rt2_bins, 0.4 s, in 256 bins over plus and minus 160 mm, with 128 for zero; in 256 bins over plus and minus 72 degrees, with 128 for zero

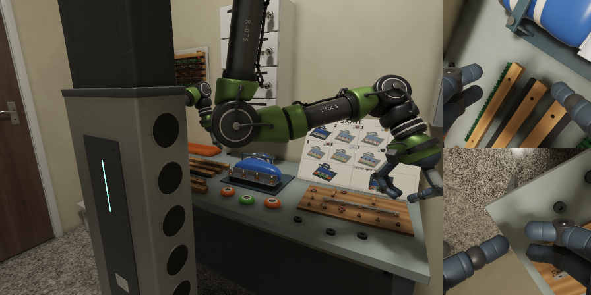R 219 -501 162, 0 1 -100, 40 92 1, 14, tips 0 -16 130, 12 15 131, -12 15 131. L 458 162 176, 59 -8 -80, -76 -40 -51, 66, tips 0 42 145, 12 -41 147, -12 -41 147. Base. Camera -413 -450 426, 79 55 -26, 57 -82 -3

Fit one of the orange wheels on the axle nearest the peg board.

0 128 128 128 128 128 128 228 128 128 128 128 128 128 128 128 128 130 65 120 156 126 72 122 128 128 128 128 128 128 128 128 128 128 128 128
